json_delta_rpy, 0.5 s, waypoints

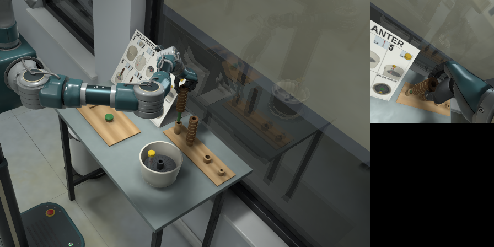R 673 -176 262, 0 1 -100, 99 -14 0, 35, tips 15 20 124, 24 69 125, 6 71 126, -10 40 63, -22 39 57. Base. Camera -267 -1147 1313, 52 52 -68, 77 -62 12

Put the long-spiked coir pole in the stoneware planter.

{"arm": {"position": {"x": -65.1, "y": -46.4, "z": 49.6}, "rotation": {"roll": -0.1, "pitch": 0.0, "yaw": -0.4}, "grip": 0.21, "thumb": {"thumb_x": 0.2, "thumb_y": 3.8, "thumb_z": -0.5}, "index": {"index_x": -0.3, "index_y": -1.6, "index_z": -0.4}, "middle": {"middle_x": 0.0, "middle_y": -1.3, "middle_z": -0.3}, "ring": {"ring_x": -0.1, "ring_y": 0.1, "ring_z": -0.3}, "little": {"little_x": 0.4, "little_y": 0.0, "little_z": 0.3}}, "base": {"forward": 0.0, "left": -0.6, "turn_left": 0.0}}
